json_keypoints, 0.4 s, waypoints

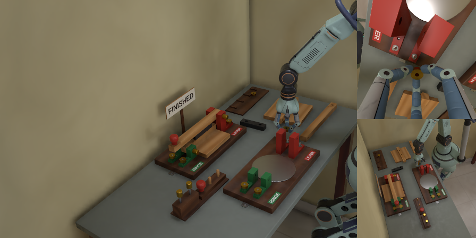R 295 21 98, 0 0 -100, 93 -37 0, 21, tips 0 -17 146, 16 10 146, -17 10 146. Base. Camera 65 1613 1150, 35 -78 -52, -93 -36 -9
{"arm": {"points": [295.2, 20.9, 217.8, 276.5, 28.5, 97.8, 314.2, 13.5, 97.9], "thumb": [0.0, -16.7, 146.5], "index": [15.7, 9.5, 145.7], "middle": [-17.3, 9.7, 146.4]}, "base": [0.0, 0.0, 0.000]}

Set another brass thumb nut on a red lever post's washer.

{"arm": {"points": [285.2, 38.7, 203.3, 272.7, 43.6, 83.4, 296.5, 33.9, 83.3], "thumb": [0.0, -3.8, 140.6], "index": [0.3, 2.0, 137.8], "middle": [-0.7, -1.5, 136.4]}, "base": [0.1, 0.1, 0.000]}
